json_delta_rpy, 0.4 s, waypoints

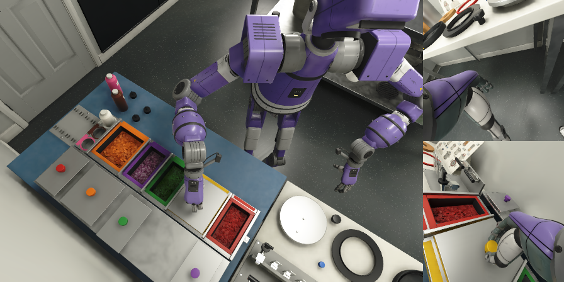R 425 -386 961, 2 1 -100, 100 -6 2, 22, tips 16 30 124, 24 67 125, 6 66 125, -10 43 56. L 273 279 750, -25 0 -97, -97 1 25, 96, tips 15 12 123, 21 -106 124, 4 -106 125, -13 -107 122. Base. Camera 649 -369 1894, -45 3 -89, 1 100 3

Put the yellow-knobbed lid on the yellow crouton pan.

{"right": {"position": {"x": -0.7, "y": 3.8, "z": -5.7}, "rotation": {"roll": 0.2, "pitch": -0.2, "yaw": 0.1}, "grip": 0.08, "thumb": {"thumb_x": -0.2, "thumb_y": 4.0, "thumb_z": -1.0}, "index": {"index_x": 0.0, "index_y": -2.2, "index_z": -1.1}, "middle": {"middle_x": 0.0, "middle_y": -2.0, "middle_z": -1.0}, "ring": {"ring_x": 0.0, "ring_y": -0.4, "ring_z": 0.2}}, "left": {"position": {"x": 0.0, "y": 0.1, "z": 0.0}}, "base": {"forward": -0.1, "left": 0.1, "turn_left": 0.0}}
